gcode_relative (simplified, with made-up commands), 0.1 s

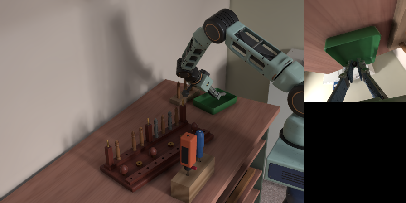R 499 -392 59, -22 -67 -71, 95 -30 0, 13. Base. Camera -139 1143 938, 47 -74 -48, -85 -52 -4

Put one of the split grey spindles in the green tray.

G91 G1 X0.1 Y0.1 Z-7.1 A0.0 B0.0 C0.0 S6.9
